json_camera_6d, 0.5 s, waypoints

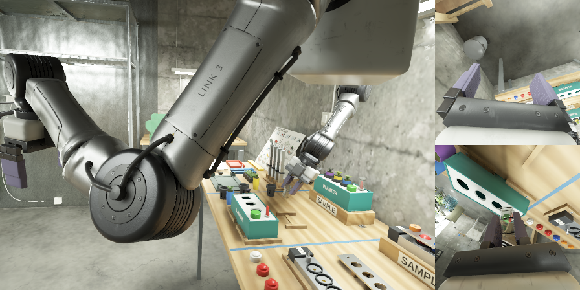R 248 149 931, -52 83 21, 65 54 -53, 24. L -330 48 512, -9 96 27, 32 -23 92, 94. Base. Camera 1345, 4 -98 -18
{"right": {"position": [0.248, 0.149, 0.931], "rotation": [0.557, 0.137, 0.819, 0.651, 0.540, -0.533], "gripper": 0.024}, "left": {"position": [-0.330, 0.048, 0.512], "rotation": [-0.943, -0.167, 0.287, 0.320, -0.229, 0.919], "gripper": 0.094}, "base": [0.000, 0.000, 0.000]}

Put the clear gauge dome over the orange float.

{"right": {"position": [0.187, 0.153, 0.899], "rotation": [0.617, 0.636, 0.464, 0.432, 0.220, -0.875], "gripper": 0.000}, "left": {"position": [-0.330, 0.048, 0.512], "rotation": [-0.943, -0.166, 0.287, 0.320, -0.229, 0.919], "gripper": 0.094}, "base": [0.000, 0.000, 0.000]}
